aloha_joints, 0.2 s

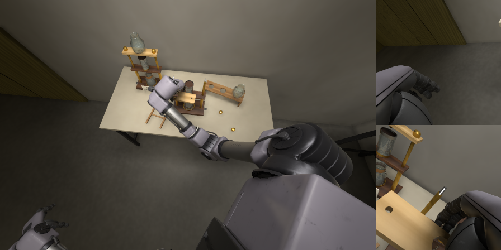R joints 21 0 98 -33 -99 55, 522 -362 315, 3 1 -100, 41 -91 0, 53, tips 15 12 124, 23 80 125, 5 80 126, -14 80 121, -34 74 109. L joints 21 20 77 22 -62 -5, 592 425 195, 0 0 -100, -100 0 0, 96, tips 15 12 123, 26 -105 124, 5 -106 125, -16 -106 122, -40 -102 103. Torso joints 563. Base. Camera 195 -47 932, 23 -32 -92, -81 -59 0
[0.369, 0.355, 1.339, 0.390, -1.078, -0.091, 1.00, 0.015, 0.012, 0.123, 0.026, -0.105, 0.124, 0.005, -0.106, 0.125, -0.016, -0.106, 0.122, -0.040, -0.102, 0.103, 0.370, -0.003, 1.709, -0.583, -1.721, 0.959, 0.55, 0.015, 0.012, 0.124, 0.023, 0.080, 0.125, 0.005, 0.080, 0.126, -0.014, 0.080, 0.121, -0.034, 0.074, 0.109, 0.563, 0.000, 0.000, 0.000]

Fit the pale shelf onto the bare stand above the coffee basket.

[0.368, 0.354, 1.341, 0.389, -1.078, -0.090, 1.00, 0.015, 0.012, 0.123, 0.026, -0.105, 0.124, 0.005, -0.106, 0.125, -0.016, -0.106, 0.122, -0.040, -0.102, 0.103, 0.425, 0.115, 1.775, -0.464, -1.819, 0.874, 0.40, 0.017, 0.032, 0.122, 0.022, 0.070, 0.124, 0.005, 0.073, 0.125, -0.014, 0.077, 0.122, -0.033, 0.074, 0.109, 0.563, 0.000, 0.000, 0.000]
